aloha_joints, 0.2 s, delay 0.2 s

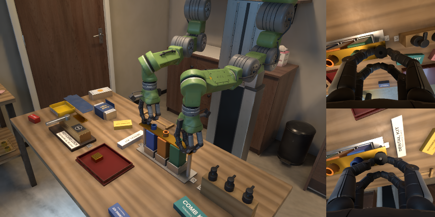R joints -16 -3 83 16 40 -118 159, 532 -63 969, 0 0 -100, -22 -97 0, 20, tips 15 -17 146, 18 19 146, -18 5 141, -18 -5 141. L joints -2 4 70 25 43 -123 -59, 571 183 969, 0 0 -100, 22 97 0, 21, tips 20 18 146, 18 -19 146, -18 -5 141, -18 5 141. Torso joints 803. Base. Camera 1131 599 1496, -63 -62 -47, -71 71 3
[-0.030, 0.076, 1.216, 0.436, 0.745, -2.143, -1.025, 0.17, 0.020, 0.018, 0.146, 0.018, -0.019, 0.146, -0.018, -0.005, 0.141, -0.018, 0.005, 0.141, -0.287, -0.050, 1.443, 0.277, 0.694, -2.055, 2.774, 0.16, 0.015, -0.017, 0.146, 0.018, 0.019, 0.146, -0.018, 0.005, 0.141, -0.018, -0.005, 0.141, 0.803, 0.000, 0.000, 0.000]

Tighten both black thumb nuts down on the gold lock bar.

[-0.031, 0.082, 1.214, 0.433, 0.747, -2.149, -1.031, 0.05, 0.018, -0.007, 0.134, 0.020, 0.016, 0.127, -0.018, 0.015, 0.129, -0.018, -0.015, 0.129, -0.287, -0.057, 1.448, 0.278, 0.695, -2.056, 2.771, 0.03, 0.018, 0.011, 0.132, 0.017, -0.019, 0.125, -0.018, -0.016, 0.128, -0.018, 0.016, 0.128, 0.803, 0.000, 0.000, 0.000]
